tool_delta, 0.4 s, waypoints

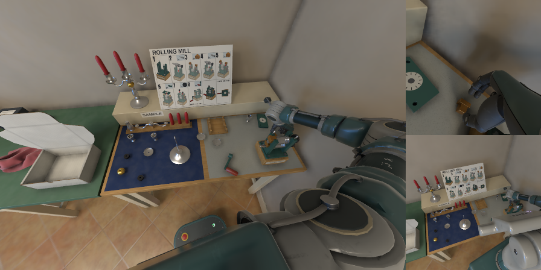R 413 610 452, 0 100 1, 98 0 20, 36, tips 14 21 125, 24 72 125, 7 73 125, -10 40 66, -21 39 59. Camera 664, 0 82 58, 100 0 0

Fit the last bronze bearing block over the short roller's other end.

R500500515500500499499t500501500i500500500m500500501r500500500l500500500
